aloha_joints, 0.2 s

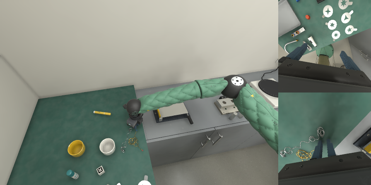R joints 104 44 -114 83 -78 77 -139, 901 -336 15, 0 0 -100, -9 -100 0, 16. L joints 121 46 -95 116 117 -97 71, 624 149 313, 0 0 -100, 0 -100 0, 110. Torso joints 576. Camera 675 26 834, 31 -58 -76, -89 -45 -2
[2.117, 0.801, -1.651, 2.021, 2.042, -1.685, 1.232, 1.00, 1.816, 0.769, -1.984, 1.455, -1.367, 1.349, -2.425, 0.14, 0.576]

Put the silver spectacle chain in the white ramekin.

[2.117, 0.801, -1.651, 2.021, 2.042, -1.685, 1.232, 1.00, 1.813, 0.769, -1.984, 1.455, -1.369, 1.346, -2.425, 0.14, 0.576]
